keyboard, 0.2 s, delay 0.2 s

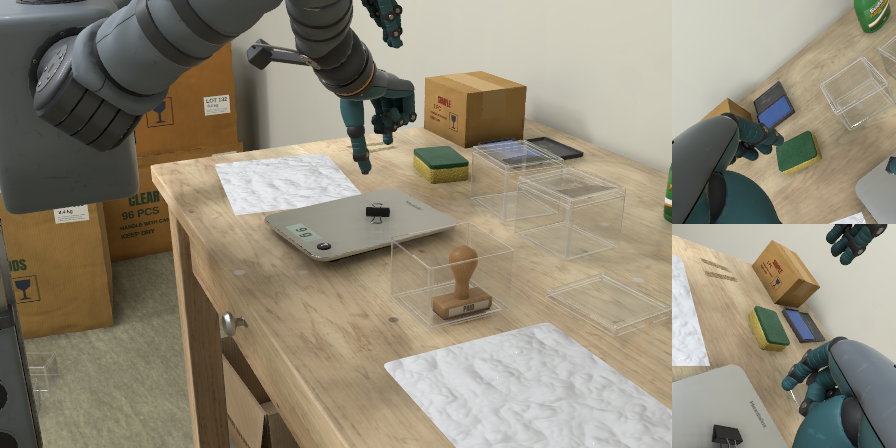R 47 314 1020, 16 97 18, 44 -23 87, 39, tips 15 9 124, 15 83 125, 6 44 74, -10 41 66, -21 39 59. L 26 196 1136, 0 100 0, -92 0 -39, 96, tips 15 12 123, 21 -106 124, 4 -106 125, -13 -107 122, -28 -104 102. Camera 1311, -1 38 92, 100 2 0

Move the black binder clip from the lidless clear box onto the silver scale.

R> r14 w6 x1
